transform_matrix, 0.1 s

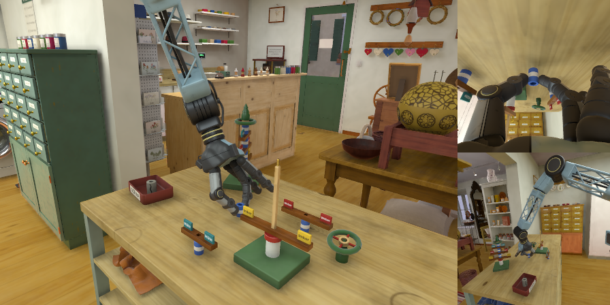R 605 -460 49, -16 -46 -87, 92 -39 4, 17, tips 0 -22 175, 30 114 166, 0 18 177, -30 110 169. Camera -91 -700 431, 89 34 -31, 37 -93 1
matrix: 0.357 0.920 -0.161 0.605 0.797 -0.390 -0.461 -0.460 -0.487 0.036 -0.873 0.049; gripper: 0.017; thumb: 0.000 -0.022 0.175; index: 0.030 0.114 0.166; middle: 0.000 0.018 0.177; ring: -0.030 0.110 0.169

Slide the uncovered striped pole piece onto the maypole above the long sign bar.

matrix: 0.364 0.917 -0.165 0.594 0.794 -0.398 -0.460 -0.468 -0.487 0.036 -0.873 0.094; gripper: 0.002; thumb: 0.000 -0.014 0.173; index: 0.030 0.106 0.171; middle: 0.000 0.008 0.174; ring: -0.030 0.109 0.170
